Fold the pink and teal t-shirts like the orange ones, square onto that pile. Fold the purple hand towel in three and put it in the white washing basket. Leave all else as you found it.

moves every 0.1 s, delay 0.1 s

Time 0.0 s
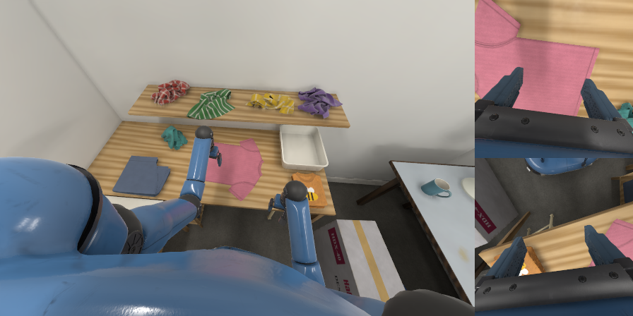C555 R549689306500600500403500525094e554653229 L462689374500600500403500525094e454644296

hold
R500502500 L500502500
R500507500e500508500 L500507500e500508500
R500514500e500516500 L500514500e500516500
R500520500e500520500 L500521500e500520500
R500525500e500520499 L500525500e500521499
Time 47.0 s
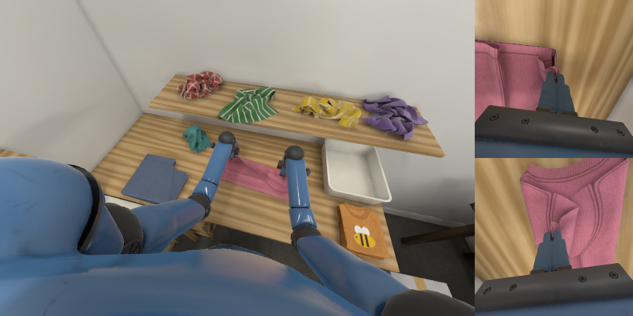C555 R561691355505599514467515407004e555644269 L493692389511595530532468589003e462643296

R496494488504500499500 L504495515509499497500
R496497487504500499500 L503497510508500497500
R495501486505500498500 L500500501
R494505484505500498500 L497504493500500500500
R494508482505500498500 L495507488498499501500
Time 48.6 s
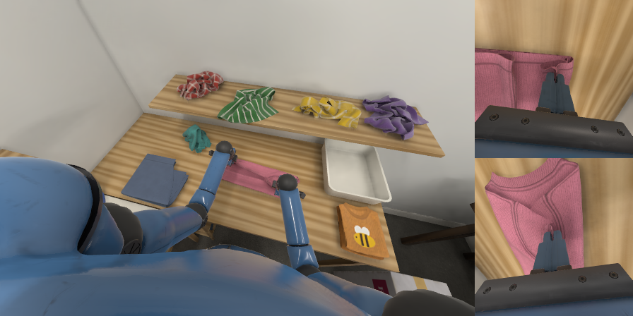C555 R555700339511594532468534412003e553652241 L491700384511594532532466589003e459647289

R500499499 L500499499
R499499497502500499500 L497498495504500499500
R498500495503500498527 L495499491507500498527
R498500494 L495499491505500498500
R499499495501500500529 L498500495502500499529
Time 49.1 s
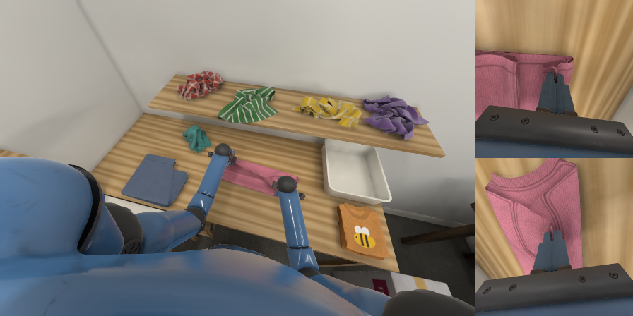C555 R554700338513593535469537413003e553653238 L489700381513592538531460586003e457649282

R499499496 L499500497
R499500495500500500516 L498501495500500500523
R498499494 L498500494
R497496493500501500505 L498498493499499500505
R498493493498506503500 L498495492496494499500
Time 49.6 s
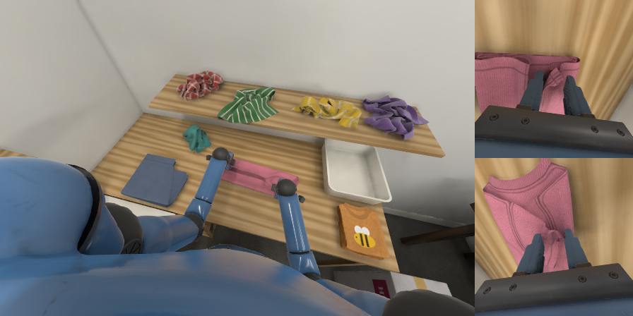C555 R553699335513593535469537413035e553653235 L488700379514591538531459586034e456650280

R500490495496512506505 L499492491493488499505
R501486496495514508500 L500486491492486499500
R502482496494514508506 L501481491492486499505
R502478496494514507500 L501476490492486499500
R502476496495513507500 L501475489492486499500
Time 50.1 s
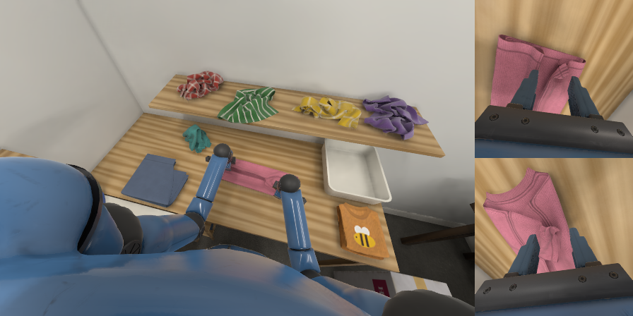C555 R553693332509596526448527419051e553653238 L488694374508595530512469594049e458649281

R502484497496508504500 L501484492495492499500
R501495499498503501500
L500500500499500500500
hold
hold
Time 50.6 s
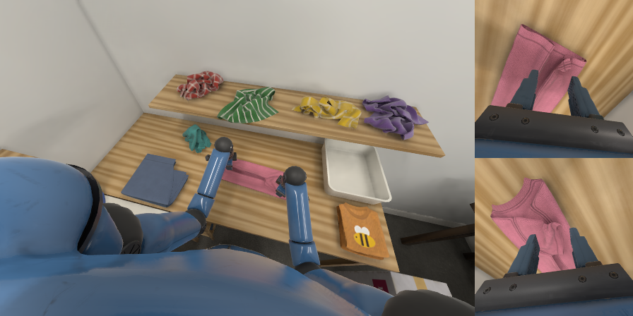C555 R554686331506598520436519425051e553652243 L488687371506597523499477597049e459648284

R511505514497495500512 L504505500497505501513
R522511527494490501525 L509510500493511503526
R525513529492489501500 L510513502492513504500
R521514525492489501538 L509514503492513504538
R515514518493489500500 L506513501492512504500
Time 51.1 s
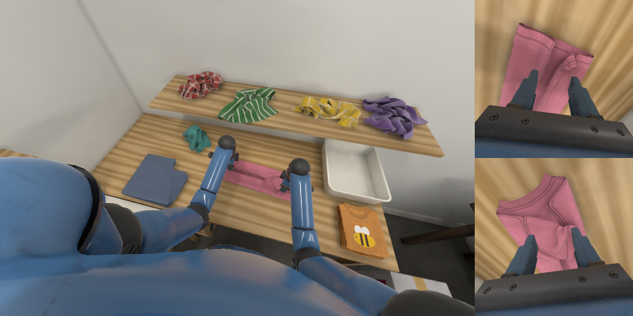C555 R563691341502599511447511416070e556648259 L492692371504599513515487598059e462646291

R509514510494489500500 L503513500492512504500
R504515504495491500500 L501514499494509502500
R501516501497493500500 L500515499497505501500
R500517500498495500500 L500517500498503501500
R500516500498495501500 L500516500498503501500
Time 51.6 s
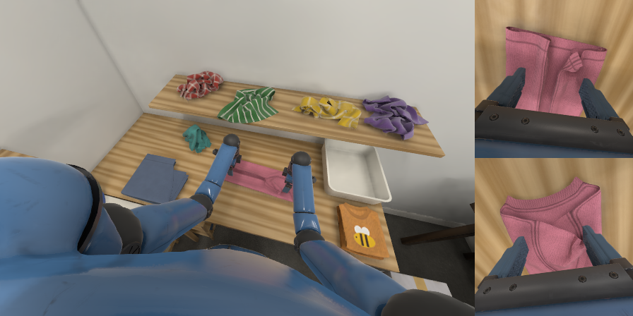C555 R566700346501600501463501407089e557646266 L493700372500600501531499595087e464643297

R500510500 L500510500499502500500
L500503500
R499500499
hold
hold
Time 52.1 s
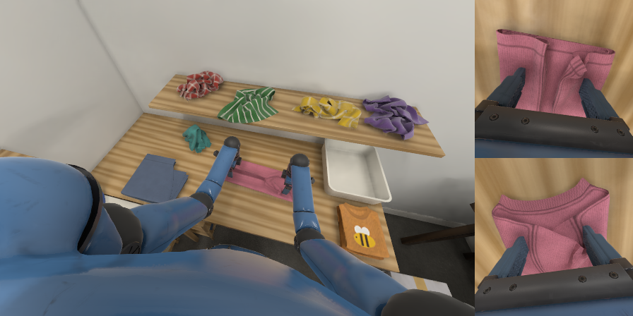C555 R566704345500600500466500406089e558646266 L493704372500600500534500594087e464642297

hold
hold
hold
R500501500 L500500500
L500501500
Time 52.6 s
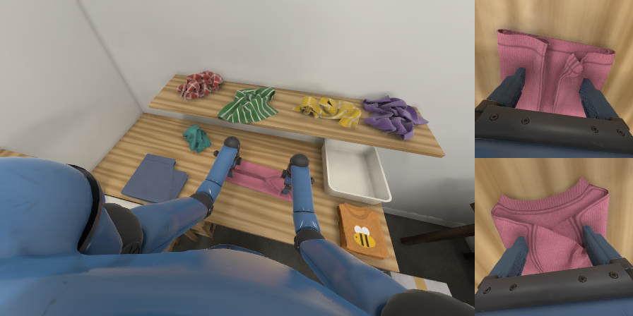C555 R566704345500600500466500406089e557646266 L493704371500600500534500594087e464642297

R500501500
R500501500
R500501499
R500501499 L500501499
hold
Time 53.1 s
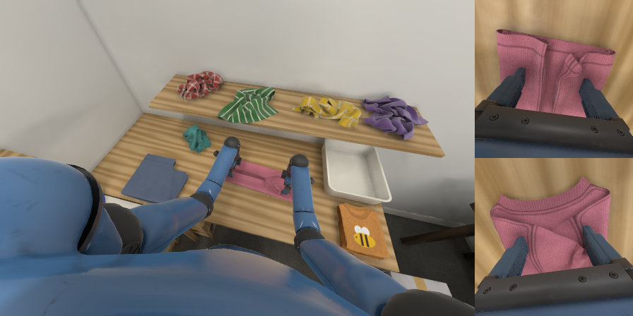C555 R566704345500600500466500406089e557646266 L493704372500600500534500594087e464642297

R500500500
R500501500 L500500500
hold
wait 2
L500500500
R500501500
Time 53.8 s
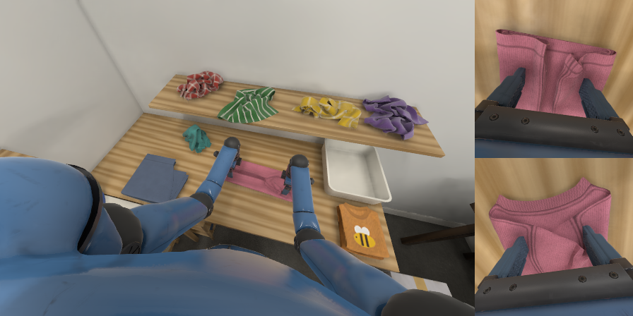C555 R566705345500600500466500406089e558646266 L493705371500600500534500594087e464642297

L500501500
R500501500
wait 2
R500501500
L500501500
R499501496500502500500 L501501501500502500500
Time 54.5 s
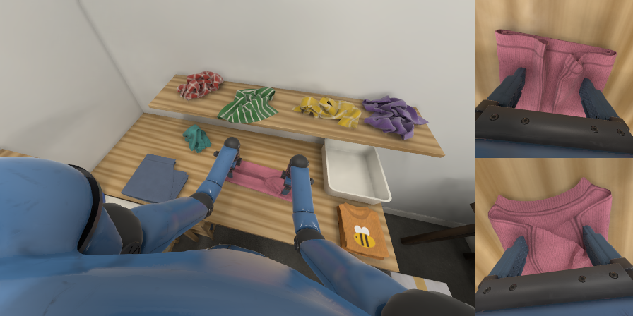C555 R566705346500600500466500406089e558646266 L493705372500600500534500594087e465642297

R497501490500505500500 L502501503500505500500
R496501486500507500500 L503500504500507500500
R495501484500508500500 L504500505500508500500
R494501484500508500500 L504501504500508500500
R494502485499508500500 L504501504500508500500
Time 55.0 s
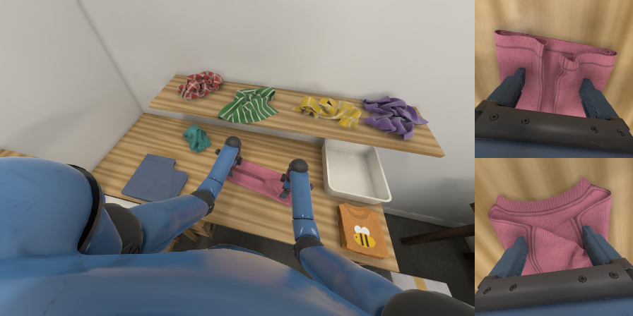C555 R564705339500600501454501411089e556648259 L495705374500600500545500589087e466641300

R494502486499508500500 L504501504500508500500
R493502485500508500500 L504501505500508500500
R493502485500507500500 L505501504500508500500
R493502485499507500500 L505501504500507500500
R495502489499506500500 L504501503500505500500
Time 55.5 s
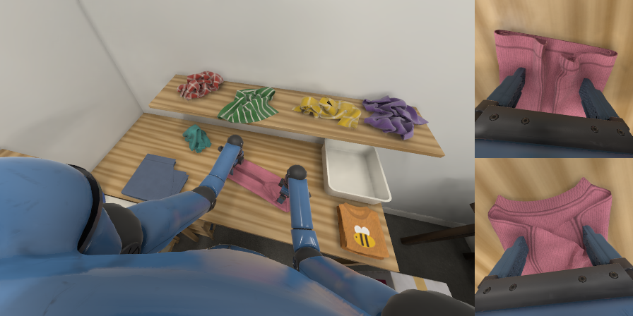C555 R561706332500600501443501418089e555650253 L497705376500600500557500582087e467639302

hold
R499502498
L500501500500500500500
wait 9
L499501500500500500500
R497502494500503500500 L501501501500503500500
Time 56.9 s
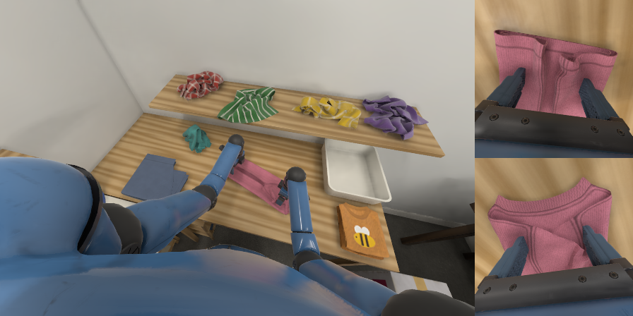C555 R560706330500600500440500420089e555651250 L498705376500600500560500580087e468638303

R493502488500507500500 L505502503500507500500
R491502484500509500500 L507501503500509500500
R490502483500510500500 L508501503500509500500
R490502483499510501500 L508502504500509500500
R489502484499509501500 L508502503500510500500
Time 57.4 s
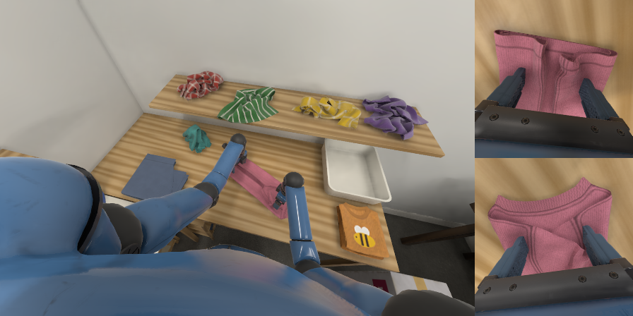C555 R555706323500600501428500431089e554652243 L501706378500600500572500570087e470636306

R489502484500510500500 L509501502500510500500
R489502484500510500500 L509501502500510500500
R488502485499510500500 L509502502500510500500
R488502485499510500500 L510502502500509500500
R488502486500509500500 L511501501500509500500
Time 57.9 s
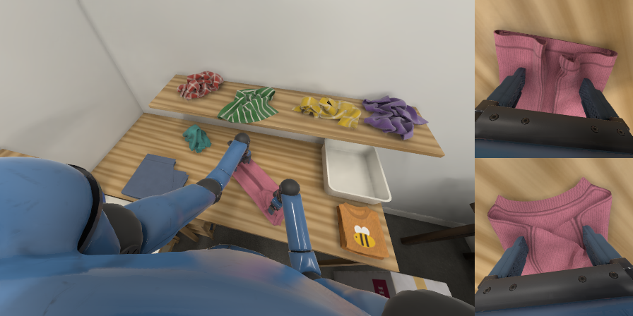C555 R550706316500600501417501444089e553653237 L506706379500600500582500557087e472634308

R487502487500509500500 L510501500500510500500
R487502487499510500500 L510502500500510500500
R487502487499510501500 L511502500500510500500
R487502487500510501500 L511502499500510500500
R486502488500510500500 L511502498499509500500
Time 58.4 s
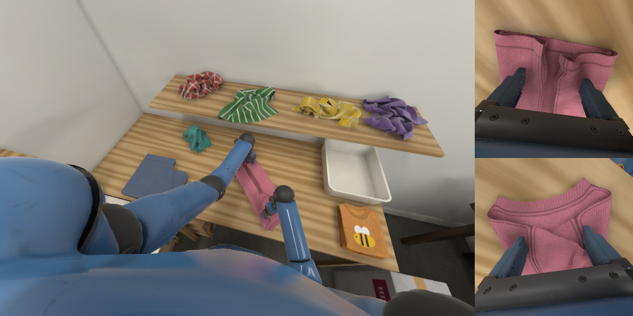C555 R543706309500600501408500460089e554653230 L511706379500600500592500540087e476632309

R486502489500510500500 L511501498499509500500
R486502489500510500500 L512502498500510500500
R486502489499509500500 L512502497500510500500
R486502490499509500500 L512502496500510500500
R486502490500510501500 L511502496500509500500
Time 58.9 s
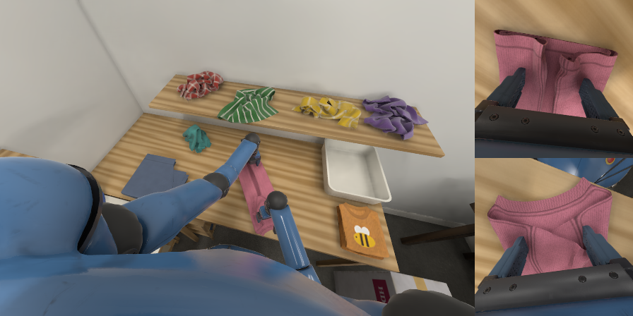C555 R535706303501600501402501479089e555653225 L518706378500600500598500521087e480629310

R486502491500510501500 L511502496500509500500
R486502491500510500500 L512502495499510500500
R486502492499510500500 L512502494499510500500
R486502493499510500500 L512502494500510500500
R485502493500510500500 L512502494500510500500
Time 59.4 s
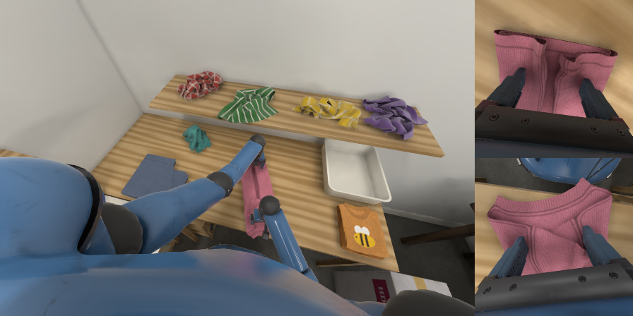C555 R527706298501600501400501498089e556653224 L525706376500600500600500502087e483628310

R485502493500509500500 L512502493500509500500
R485501494500509501500 L512502492500509500500
R486502495500510501500 L512502492500510500500
R486502495499510500500 L512501492499510500500
R485501495499510500500 L512502491499510500500
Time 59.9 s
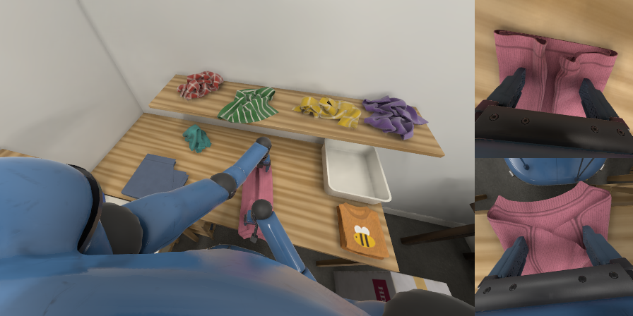C555 R520706295501600501401500516089e557653225 L531705372500600500599500484087e486627309

R486502496500510500500 L512502491500509500500
R490502498500507500500 L508501493500506500500
R495501499
hold
hold
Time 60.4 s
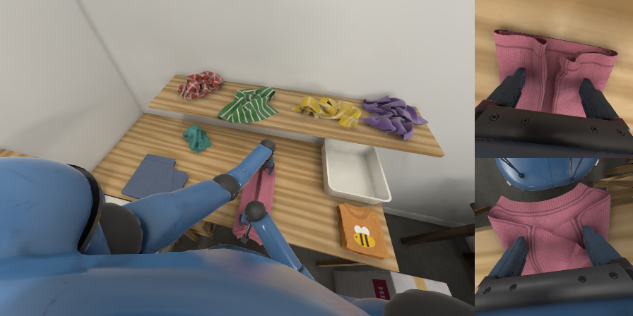C555 R515705294501600501403501526089e556653226 L535705369500600500597500475087e488627308

hold
R502486502501498500497 L499491498500499500500
R505473506503495500490 L497482498500496500490
R508476510503490499490 L495484498500490499490
R510486512501486499489 L494490499501486499500
R513491517501484499500 L493494499501484499500
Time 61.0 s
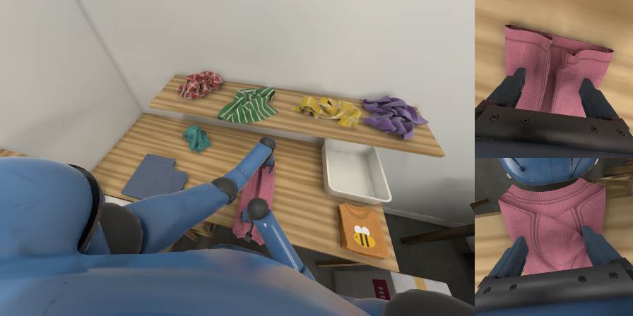C555 R517697296501600504402500518089e556653226 L534700369501600500598500482087e486630305

R517492521501484498494 L492494500501484499500
R520493524501484498500 L491496500501484499495
R521494527501484498495 L490496501502484499491
R522495529502484498500 L489497501502484499500
R522496530502484498496 L489497501501484499496
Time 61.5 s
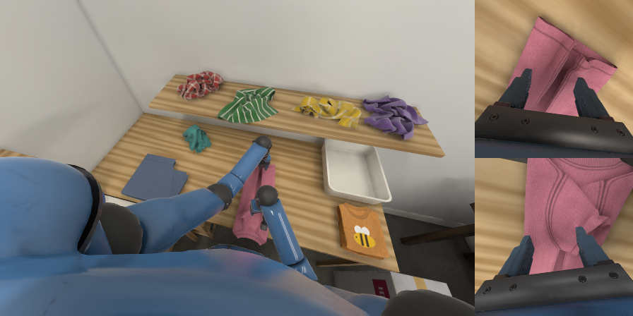C555 R527693308502600506401503487069e553653232 L529697368502600503599498513068e481635301

R520497531501484499500 L490498501501484499500
R518498532501484499496 L491498501502484499495
R516498532502484498500 L492499501502484499500
R513499531502484498497 L493500501501484499500
R510500531500484499500 L495500502500484500500
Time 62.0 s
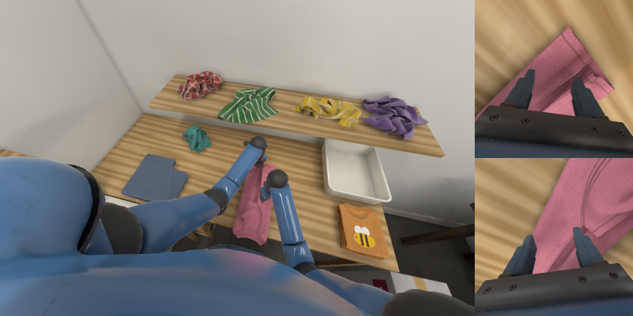C555 R539692327502600509411506455058e551652247 L523696369503600508589494545059e477638298

R509501533499484499497 L496501503499484500494
R509502535499484499500 L498501506498484500500
R509503536499484499497 L499501508498484499500
R509504536498484500500 L499502510498485499500
R509505536498485500497 L498503511498485500495
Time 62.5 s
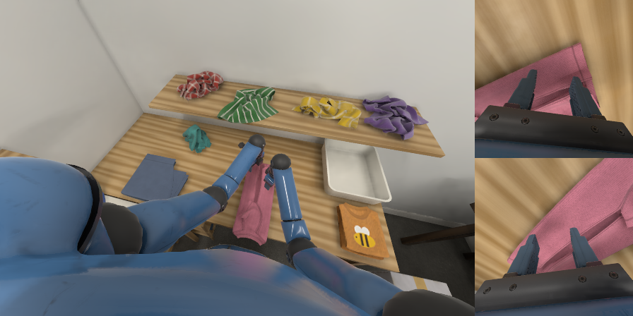C555 R543693344501600508427506432052e550647261 L522696372502600506573495568053e478636301

R509506536499485499500 L500502511499484500500
R509507534499484499497 L500503511499484500497
R508507530499484499500 L500504510499485500500
R507507527499485500497 L501503510498485499496
R506508523498485500500 L501504508498484499500
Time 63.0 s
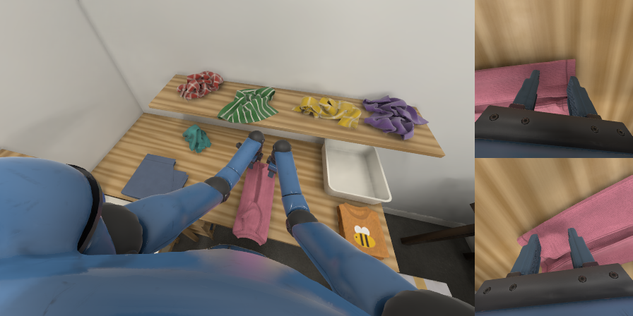C555 R549697365500600503454503411043e552635284 L522699378500600503547497588042e481629309

R504508519498485499500 L500504507499485500500
R503509514499489499500 L501506505499490500500
R502509510500494500500 L501507503499494500500
R502510507500497501500 L501509502499496500500
R502510505499498501500 L501510502499497500500
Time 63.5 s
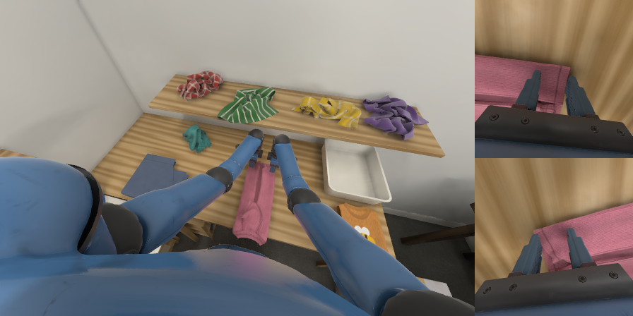C555 R551702373500600501473501404043e553625296 L522702381500600500528500596041e483623315

R501506503499498500500 L500506501
R500502501
L500500499
hold
hold
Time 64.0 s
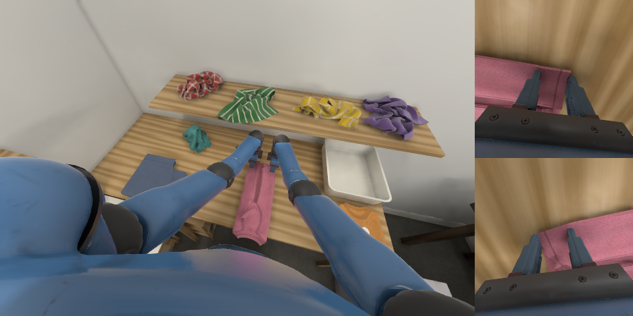C555 R551705374500600499475499403043e553622298 L522705382500600499526500597041e484622316

hold
R500501499 L500501499
R499501497 L499501496
R499501497 L498501495
R499502498 L499501496
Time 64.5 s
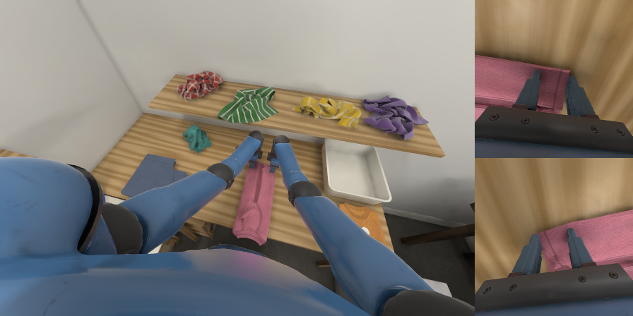C555 R551705374500600499475499403043e552623298 L522705381500600500526500597041e483623315

R500502499 L500501499
R500502500 L500502500
L500502500
R500502499 L500502500
R500503499
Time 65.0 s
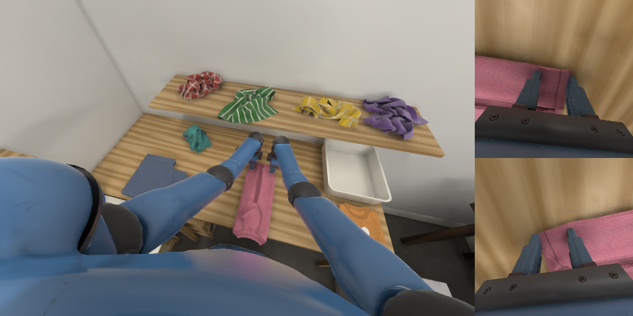C555 R551706374500600500475500403042e553623298 L522705380500600500526500597041e483624315

hold
R500502499500500500500 L500502500
R500503499
hold
hold
R500503499499500500495 L499502499500500500495
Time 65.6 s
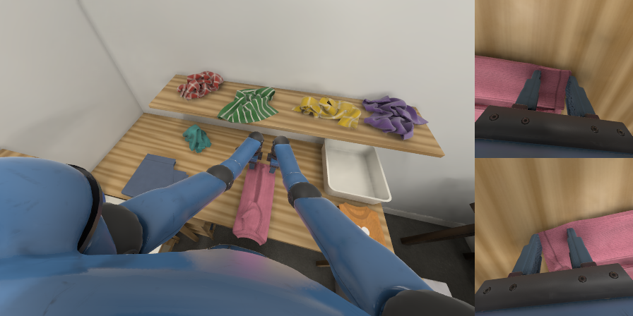C555 R551706374500600500475500403042e553623298 L522706381500600500526500597041e483624315

R500503498 L499502498
R499503496 L499502497
R499503495500500500500 L499502496
R499503495500500500495 L499502496
R499503495 L499502497499500500495
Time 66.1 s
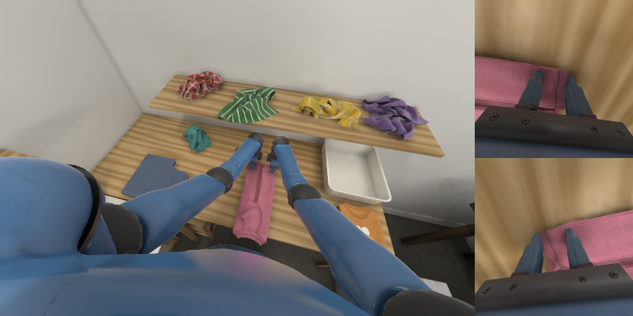C555 R551706373500600500475500403034e552625296 L522705379501600500526500597036e482626313

R499503496499500500495 L499503497
R499503496 L499503497500500501495
R499503496500500500495 L499503496
R499503495 L499503496499500500495
R499503495499500500495 L498503495
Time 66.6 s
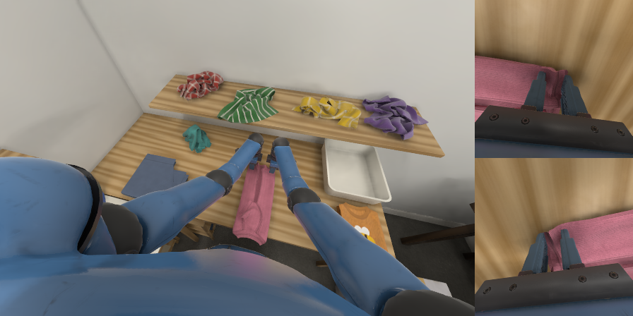C555 R550706372500600501475500403024e552627294 L522706378500600500526500597027e482627312

R499504496 L498503495500500500495
R499503496499500500495
R500503497 L499504498499500500495
R500504498500500500495
L499503499499500500495
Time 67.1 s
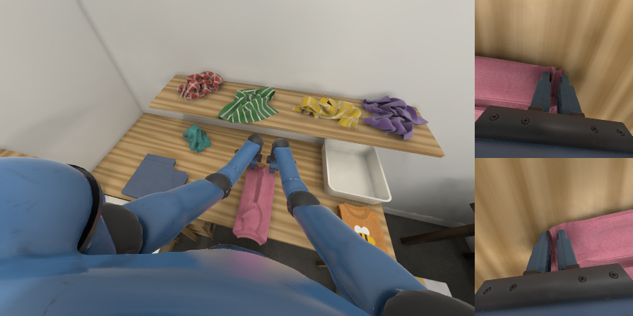C555 R550706370500600500475500403013e552629292 L521706377501600500526500597016e481629310

R500503499499500500496
L499503499499500501496
R500504499499500500497
L499503499500500500497
hold
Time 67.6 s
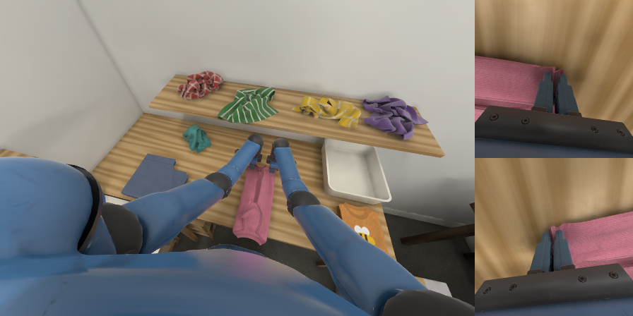C555 R550706370500600500475500403009e552628293 L521705377500600500526500597010e481629310

hold
R500504499500500500497
R500504499500500500505 L499503499499499500497
R500503499500500500505
hold
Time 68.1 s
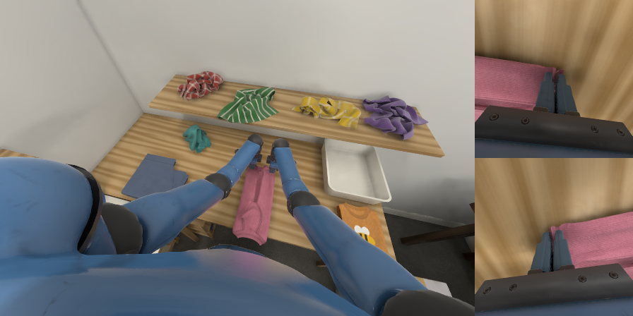C555 R550706370499600500474500403008e552629292 L521705377501600500526500597007e481629310

hold
R499494497505500498500 L499494498505500499500
R498484493510500496500 L498485496511500498500
R498478490512499496500 L498479494513500497500
R498476490513499496500 L498476492513500497500
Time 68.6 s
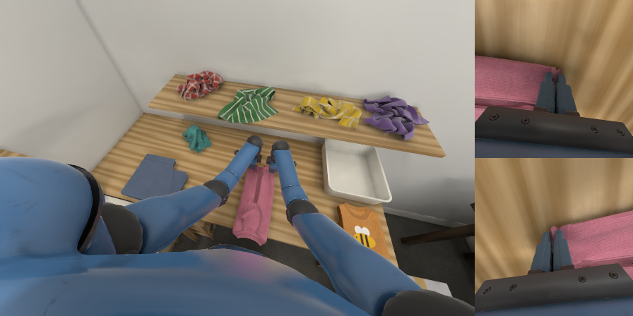C555 R549701368503599510475511404008e551638280 L520701375503599510525490596007e476637299

R498477489511500497500 L498476491511500498500
R498477489509500498500 L497477491509500498500
R497478489508500498500 L497478490508500498500
R497479489507500498500 L497479489508500498500
R497478487507500498500 L497479487508500498500
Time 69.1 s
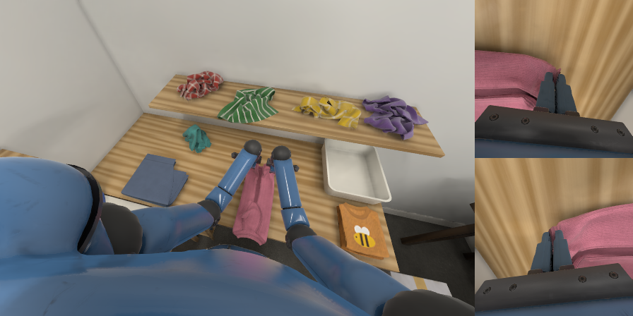C555 R548690363507596528476528407008e550645268 L519690371507596527525472593007e471644289

R497479485508500498500 L496479485508500498500
R497481485508500498505 L496480484508500498500
R496483485507500498500 L497482484507500498500
R496484483506500498500 L496484483505500499500
R496485481504500499500 L495485482504500499500
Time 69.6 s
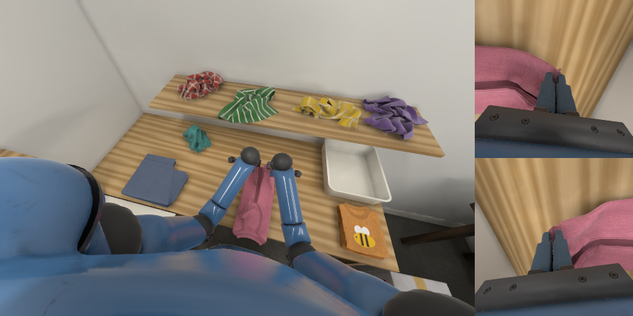C555 R546678354511590542478543413008e550650253 L517677362511590542523457587007e464650276

R495485480503500499500 L495485480504500499500
R494484478503500499500 L495485478503500499500
R494485476503500499500 L495486476503500500500
R495487476504500499500 L494487476504500500500
R495489475504500499500 L494488475504500499500
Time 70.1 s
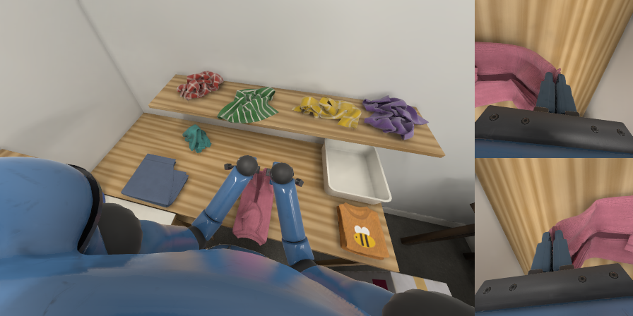C555 R543670343513587547478549415007e551652244 L515670351512587547522451584007e459652268

R494490475503500499500 L494490475503500499500
R494493476503500499500 L494493476503500499500
R494496476503500499500 L494496477503500499500
R494499476501500500500 L494500477501500500500
R495502477499500500500 L494502476499500501500
